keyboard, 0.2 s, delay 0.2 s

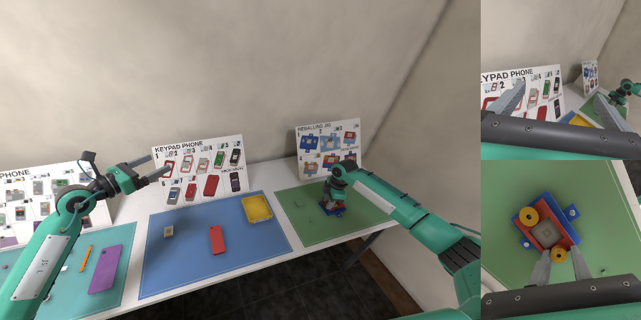R 404 658 501, 1 100 -1, -15 0 -99, 31. L -270 358 430, 63 7 77, 78 -14 -62, 110. Base. Camera 1526, 0 63 78, 100 0 0

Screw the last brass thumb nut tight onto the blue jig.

R> q26
